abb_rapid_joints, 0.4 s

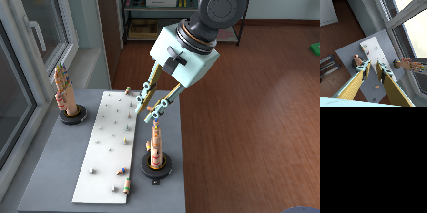R joints 8 41 126 -3 -12 -59, 784 -104 1068, 43 -5 -90, 72 -58 38, 25. Torso joints 329. Base. Camera 741 404 1544, 1 -74 -67, -100 -2 1
MoveAbsJ [8.1,40.8,125.6,-2.7,-12.4,-59.3], vmax, fine, tool0;
g_MoveTo 24.6;
Set_torso [329.1];
Set_base [0.0,0.0,0.0];

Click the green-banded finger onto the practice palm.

MoveAbsJ [6.8,43.1,119.5,-2.0,-2.8,-69.0], vmax, fine, tool0;
Set_base [-0.1,0.0,0.0];
